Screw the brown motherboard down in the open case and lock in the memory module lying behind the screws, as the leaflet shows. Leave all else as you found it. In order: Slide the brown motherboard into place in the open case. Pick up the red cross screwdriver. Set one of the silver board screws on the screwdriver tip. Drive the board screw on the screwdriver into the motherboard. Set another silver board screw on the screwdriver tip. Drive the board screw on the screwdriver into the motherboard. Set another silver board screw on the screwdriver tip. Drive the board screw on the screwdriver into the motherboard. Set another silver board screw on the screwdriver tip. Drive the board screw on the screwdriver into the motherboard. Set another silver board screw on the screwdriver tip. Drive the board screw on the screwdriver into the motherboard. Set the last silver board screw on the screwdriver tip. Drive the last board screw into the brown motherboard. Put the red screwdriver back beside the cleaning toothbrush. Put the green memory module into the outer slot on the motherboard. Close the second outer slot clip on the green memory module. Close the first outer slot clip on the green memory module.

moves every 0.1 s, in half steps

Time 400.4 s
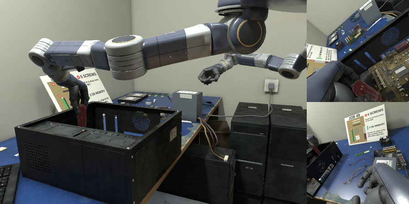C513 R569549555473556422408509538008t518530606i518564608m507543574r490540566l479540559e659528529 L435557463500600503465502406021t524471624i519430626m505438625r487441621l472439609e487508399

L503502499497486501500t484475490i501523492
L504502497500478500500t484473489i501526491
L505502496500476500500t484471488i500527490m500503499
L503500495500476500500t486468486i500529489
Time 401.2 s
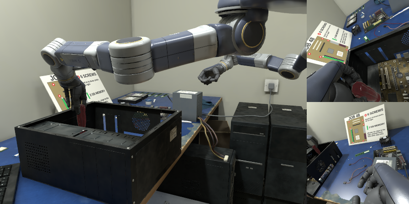C513 R569549556473556422408509538008t518530606i518564608m507543574r490540566l479540559e659529529 L435557463499600502503502400022t516471624i522431626m504436625r487441621l472439609e491509387

Lt492472489
Lt492473489i499525491
hold
hold
L501500498500494500500t493472489i498525491
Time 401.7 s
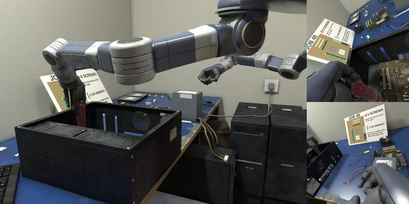C513 R569549556473556422408509538008t518530606i518564608m507543574r490540566l479540559e659529529 L435557463499600502506502400023t515471624i522431626m505436625r487441621l472439609e492509385

L501500498500486500500t494470488i498526491
L504500497499486502500
L504500497499486502500
hold
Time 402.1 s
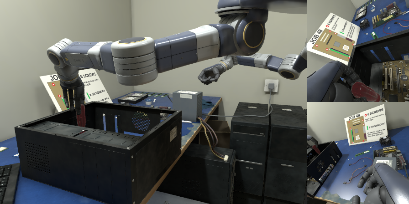C513 R569549556473556422408509538008t518530606i518564608m507543574r490540566l479540559e659529529 L435557462499600502518502402023t515471624i520432626m505436625r487441621l472439609e494509383

hold
hold
hold
L503500499498502499500e500526513
Le503550520
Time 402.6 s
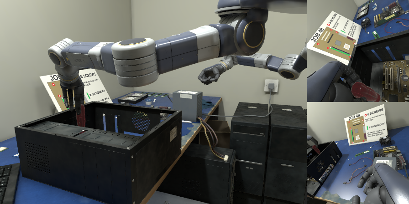C513 R569549556473556422408509538008t518530606i518564608m507543574r490540566l479540559e659529529 L435557462499600502519502402023t515471624i520432626m505436625r487441621l472439609e494511383

Le504552522
Le506550523
Le506548528
Lt496470489m500507498e507546531
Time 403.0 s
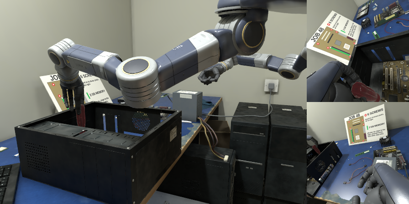C513 R569549556473556422408509538008t518530606i518564608m507543574r490540566l479540559e659529529 L435557462499600502519502402023t514471624i520432626m505436625r487441621l472439609e495522388

Le507544533
Le507540535
L501484498499494502500t496471489i500525491
L503460499500482500500t496472490i500523492m501506498
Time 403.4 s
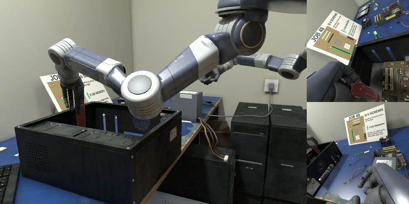C513 R569549556473556422408509538008t518530606i518564608m507543574r490540566l479540559e659529529 L435556463499600502521502402023t512472625i521433626m504436626r487441621l472439609e497530393

L502436496500462500500t499474490
L504426497500442500500t508477493i498519493
L505414498499432502500t513479494i498516494
L505402498500430500500t514479495
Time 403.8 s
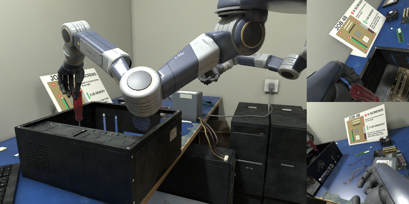C513 R569549556473556422408509538008t518530606i518564608m507543574r490540566l479540559e659529529 L434541462498600501558502418022t505472624i522436625m505435626r487441621l472439609e496526390

L514396494504436505500t513479495i498515495m500506498
L528398490509444514500
L549408483513456523500t508476493m500504499
L570420478517470532500
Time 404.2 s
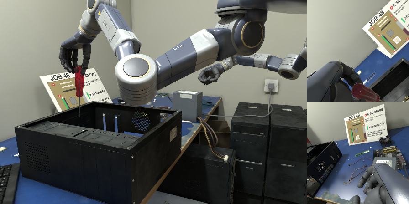C513 R569549556473556422408509538008t518530606i518564608m507543574r490540566l479540559e659529529 L440519460487599505586514450023t513474625i521434626m505437625r487441621l472439609e494520388

L587446489514488525500
L600474507507506513500e511508488
L603494520501516503500t505476493m500503499e505504496
L601500523498518499500e497496501
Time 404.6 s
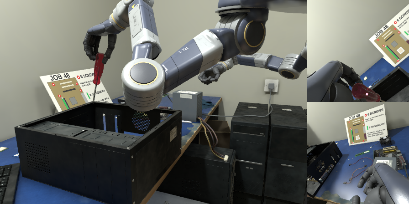C513 R569549556473556422408509538008t518530606i518564608m507543574r490540566l479540559e659528529 L460511461474596512583529453023t513474625i521434626m505437626r487441621l472439609e497523384

L591502520499516497500t506477493e494488499
L578502516499514497500e494488499
L560500511499512497500
L543498509499510497500t505475492i499518494
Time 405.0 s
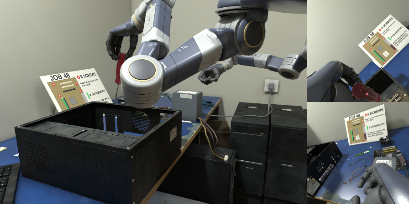C513 R569549556473556422408509538008t518530606i518564608m507543574r490540566l479540559e659528529 L476512465475596514578528444023t515474625i521434626m505437625r487441621l472439609e496521384

L527500505
hold
Lt505474491m500503498
Li498519493
